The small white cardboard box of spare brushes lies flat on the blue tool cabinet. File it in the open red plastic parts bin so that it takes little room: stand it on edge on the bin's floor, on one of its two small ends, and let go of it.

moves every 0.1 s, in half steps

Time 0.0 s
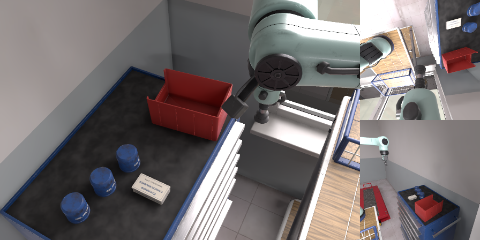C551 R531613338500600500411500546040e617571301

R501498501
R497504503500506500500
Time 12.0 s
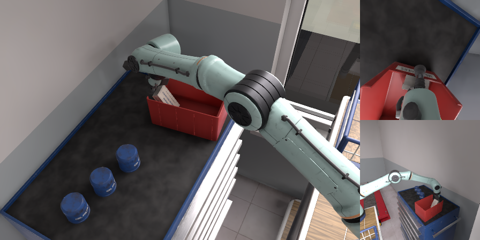C551 R468704445471595511481483597040e534633366

R528486489
R530488490
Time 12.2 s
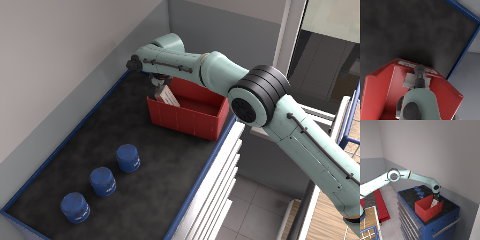C551 R471703444471595511482483597040e536628365

R530488490
R530488490
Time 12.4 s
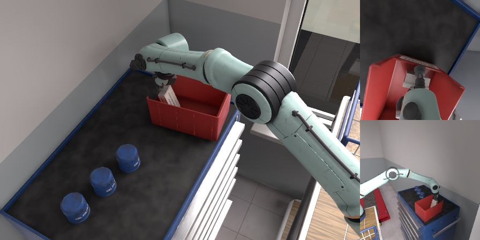C551 R474702443471595511482483597040e538625364

R527492490
R517494494
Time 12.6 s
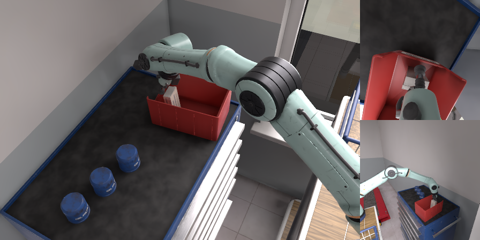C551 R476701442471595511482483597040e539622363

hold
R504498499
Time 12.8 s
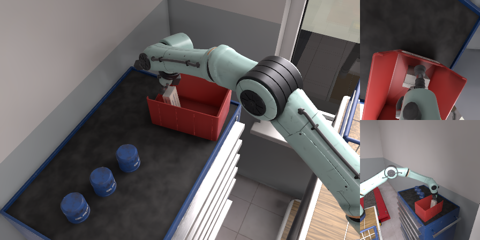C551 R476701442471595511482483597040e539621363

hold
hold
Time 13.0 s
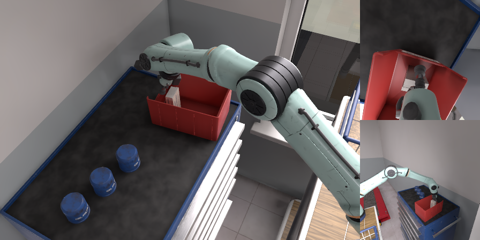C551 R476701442471595511482483597040e540621363

hold
hold
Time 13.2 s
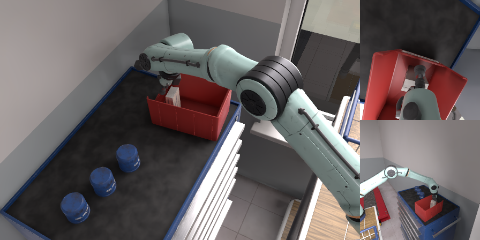C551 R476701442471595511482483597040e540621363

R503496500
R504496501
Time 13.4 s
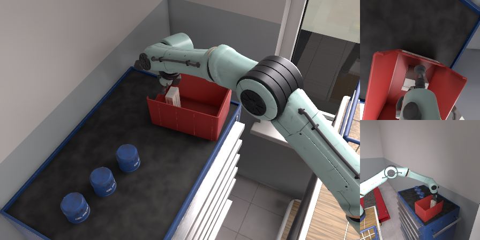C551 R477701442471595511482483597040e540621363

hold
R503498500
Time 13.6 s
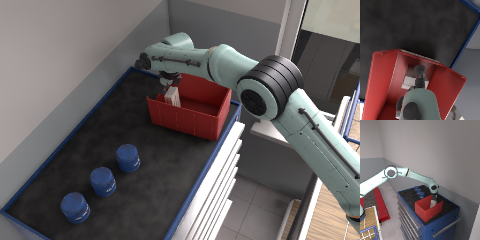C551 R477701442471595511482483597040e540621363

hold
hold
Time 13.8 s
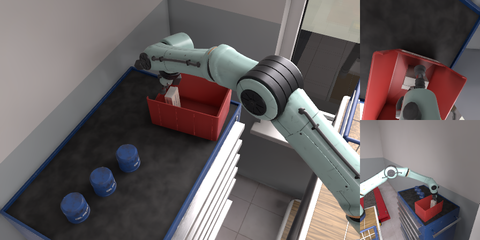C551 R477701442471595511482483597040e540621363

hold
hold
R499482501
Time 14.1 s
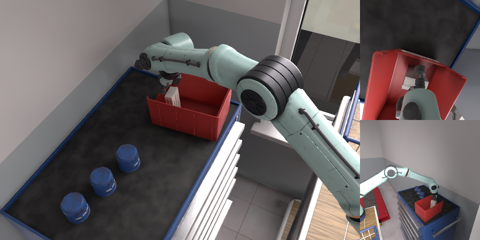C551 R477701442471595511482483597040e540621363

R496462501
R499436501
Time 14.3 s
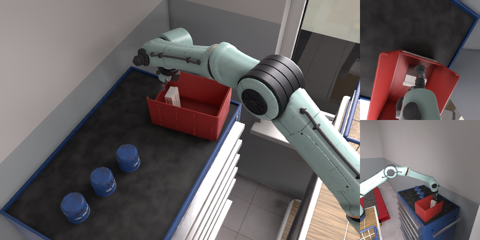C551 R476696442471595511482483597040e540620363

R503414500
R510404499
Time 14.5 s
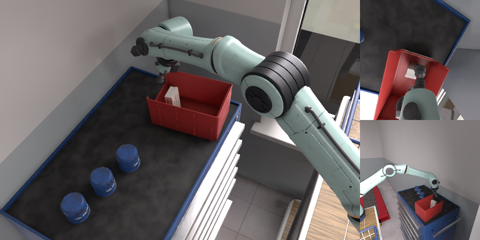C551 R476685442471595511482483597040e541617361

R513406496
R514422494
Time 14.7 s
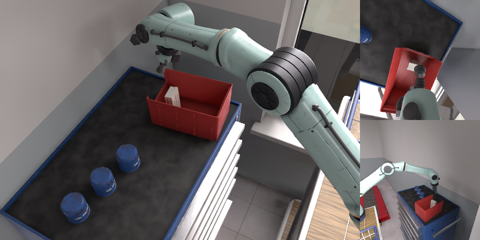C551 R477676441471595511482483597040e543613360

R511444497
R507470499
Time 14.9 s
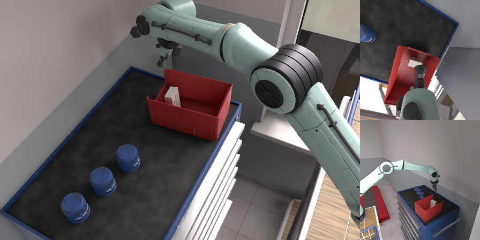C551 R478671441471595511482483597040e545611359

hold
hold
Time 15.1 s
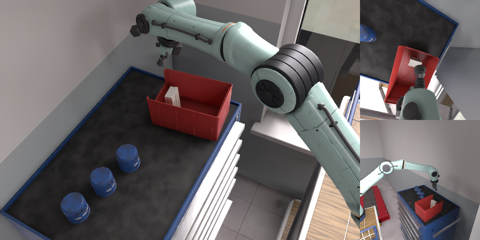C551 R478670441471595511482483597040e545611359

R503498500
hold
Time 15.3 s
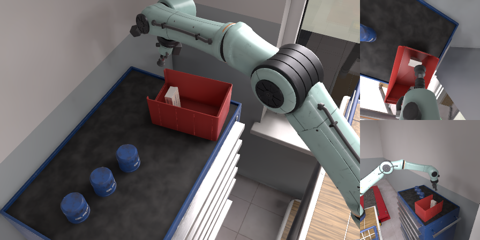C551 R478670441471595511482483597040e545611359

hold
hold
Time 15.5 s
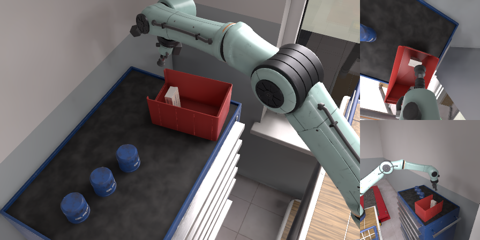C551 R478670441471595511482483597040e545611359

hold
hold
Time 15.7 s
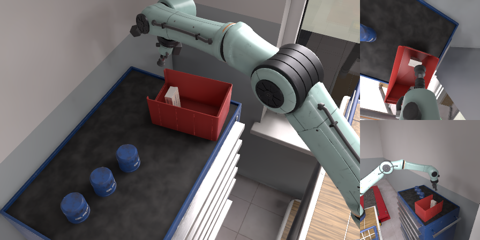C551 R478670441471595511482483597040e545611359

done
